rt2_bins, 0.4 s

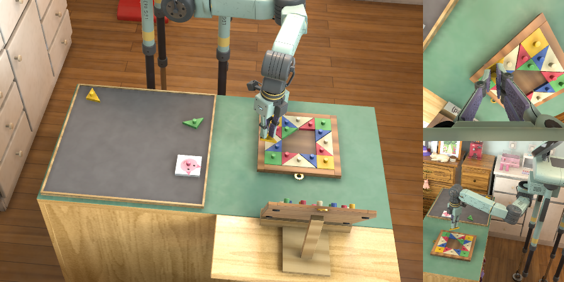R 668 299 828, 0 -1 -100, -74 68 -1, 10. Base. Camera 1782 208 2022, -66 -4 -75, -9 100 3

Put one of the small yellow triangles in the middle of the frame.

0 126 174 121 127 128 149 255 128 128 128
